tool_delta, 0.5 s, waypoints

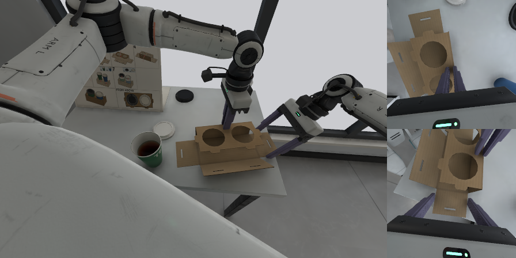R 267 454 294, -46 88 -6, -13 0 99, 105. L 119 398 336, 1 100 1, -11 0 99, 12. Base. Head 30 52. Camera 470, 0 79 62, 100 0 0

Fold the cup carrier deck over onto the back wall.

R500501500499501501511 L500487508500500500501 B500500500 E499500
